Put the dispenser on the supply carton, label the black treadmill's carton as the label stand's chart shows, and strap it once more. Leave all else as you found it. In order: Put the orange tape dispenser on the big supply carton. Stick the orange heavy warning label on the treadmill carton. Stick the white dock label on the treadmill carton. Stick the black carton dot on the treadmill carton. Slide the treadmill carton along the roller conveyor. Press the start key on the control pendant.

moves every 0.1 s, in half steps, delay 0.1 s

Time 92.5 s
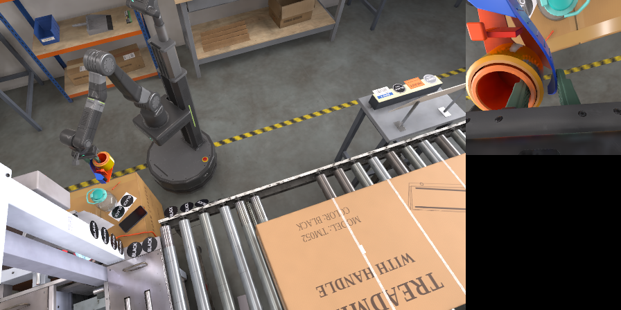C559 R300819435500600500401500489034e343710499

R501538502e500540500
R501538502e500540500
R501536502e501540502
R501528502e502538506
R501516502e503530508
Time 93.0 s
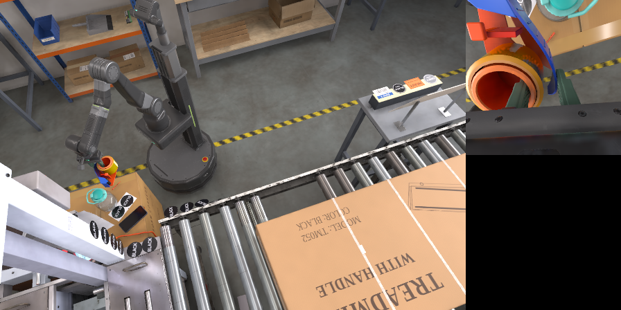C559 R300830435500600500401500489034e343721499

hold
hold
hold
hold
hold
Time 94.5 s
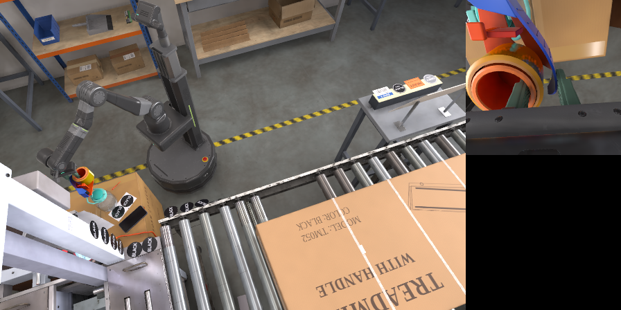C559 R261835419501600501405501470034e318740478

R405506462498486501500
R408510462498486501500
R420524469498488501500
R436540475500492500500
R460562483500494500500
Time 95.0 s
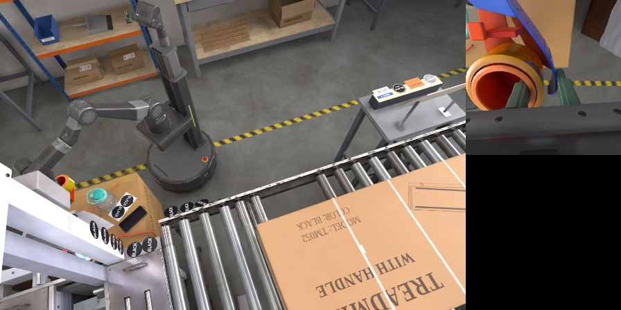C559 R236840409500600500409500458034e302759467

R480582492
R492594498
R498600501
R504600502
R503594501
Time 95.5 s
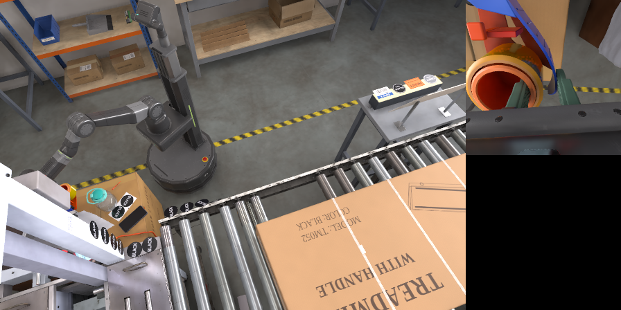C559 R232865407500600500410500457034e297772461

R501580502
R501562502
R501540502
R503526501
R501512502
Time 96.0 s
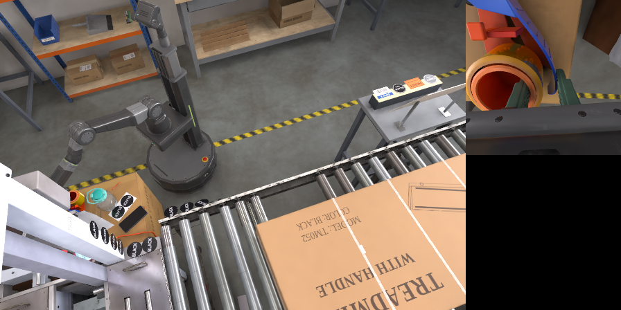C559 R232884407500600500410500457034e294779458

hold
hold
hold
hold
hold
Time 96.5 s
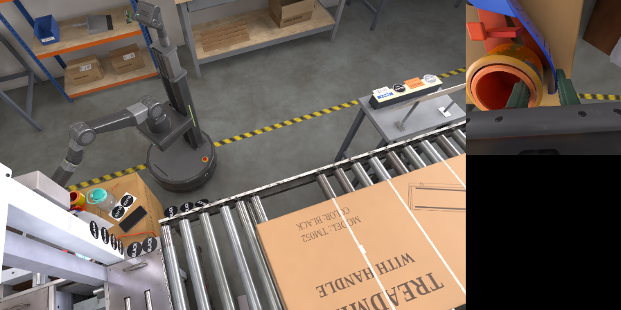C559 R232884407500600500410500456034e294780458

hold
hold
hold
hold
hold
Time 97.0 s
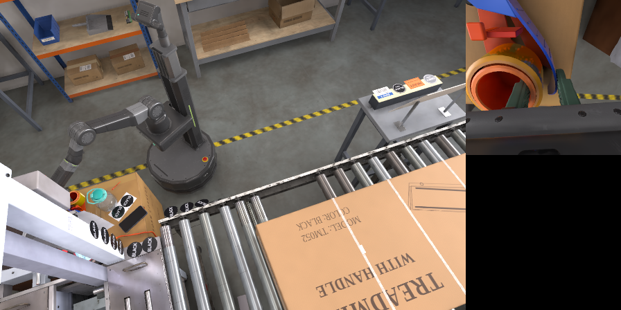C559 R232884407500600500410500456034e294780458

R501506502500500500524
hold
hold
hold
hold
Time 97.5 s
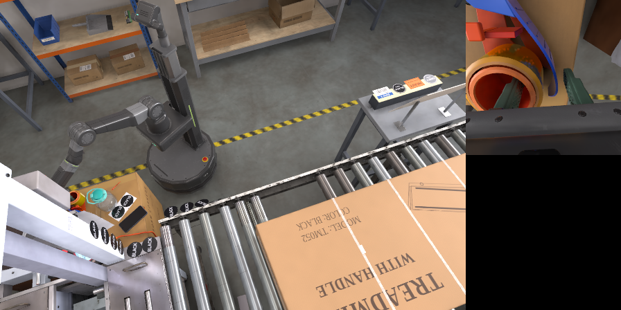C559 R232885407500600500410500457058e294780458

hold
R501488502
R501472502
R500448500
R500424500
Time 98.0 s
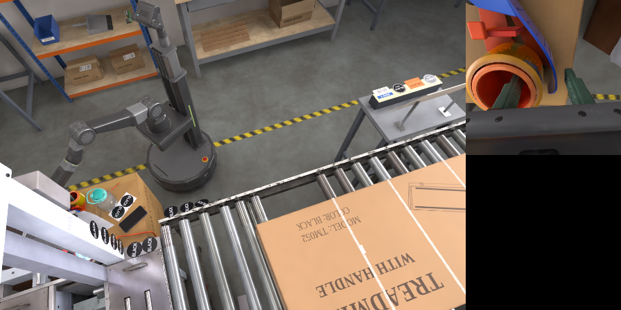C559 R232881407500600500410500456058e295777459

R503408501
R503400501
R503400501
R507402503499500503500
R519408504497500507467
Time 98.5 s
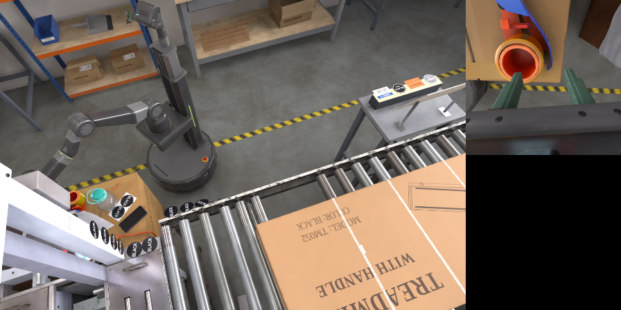C559 R232856407500600500410500457058e300764464

R534418509495500511500
R550430510494500516500
R566442514493502522500
R578450516490502525500
R583452517489502527500
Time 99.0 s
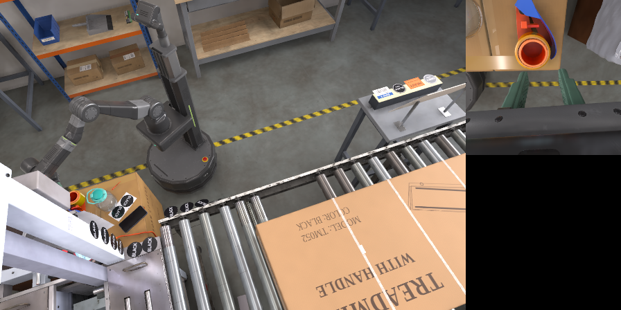C559 R245836409485599494411484458025e318742475

R584454519489502527500
R587456519489502527500
R588458517489502527500
R588458514489500527500
R586462510489500527500
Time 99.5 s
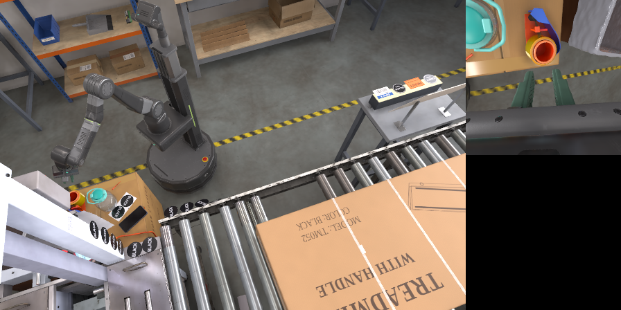C559 R269824414460590484418457463025e339726492

R587466505489502527500
R588468499490502525500
R588470495489502524500
R587476490489502524500
R589480487491502523500
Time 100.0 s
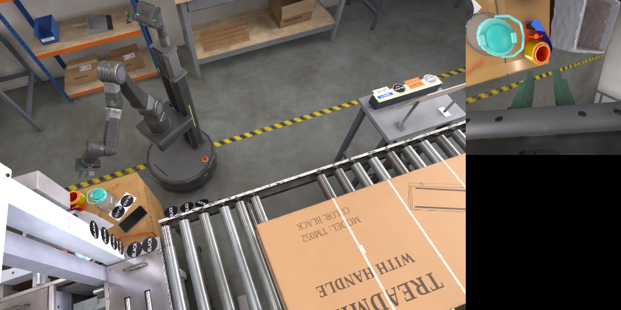C559 R293815414439575476431434469025e352721501

R589482482490502521500
R590484477490502521500
R589490472490502521500
R591492467492500520500
R590496462492500520500
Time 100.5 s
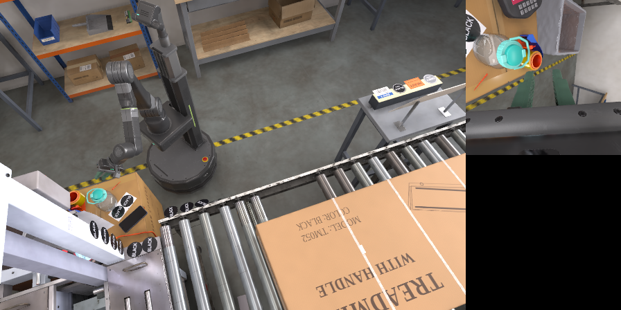C559 R318811408424558471447419477025e362723496

R590496462492502520500
R592498461492502520500
R592498461492500520500
R592496461492500520500
R590496462492502520500
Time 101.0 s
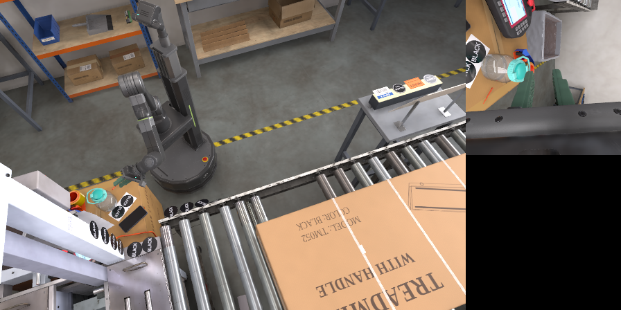C559 R344810397414540467463408484025e377731482

R592496461492502520500
R592496461492500520500
R592496461492500520500
R592498461492502520500
R582498465492502517500
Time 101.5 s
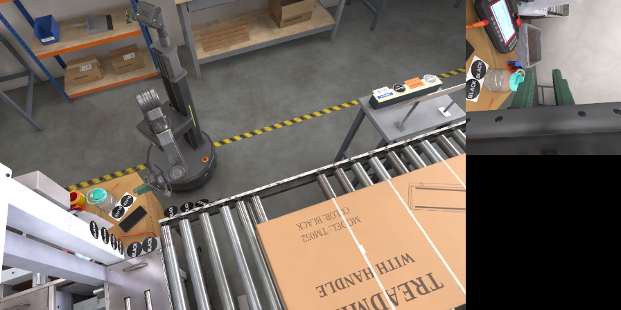C559 R370809386408520466481402492025e394746470

R564498474493500514500
R539496484495500511500
R517496493
hold
hold
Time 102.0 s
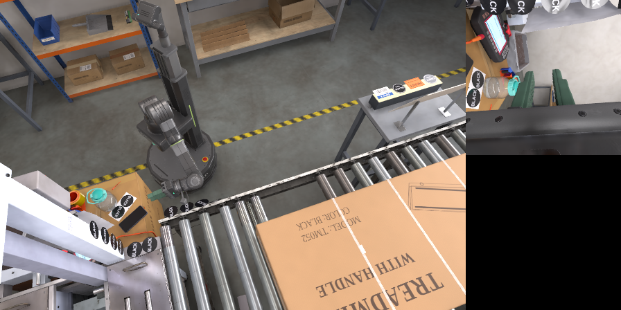C559 R383809380406510467491400497025e401753465

hold
R498500501
hold
R497500499
hold
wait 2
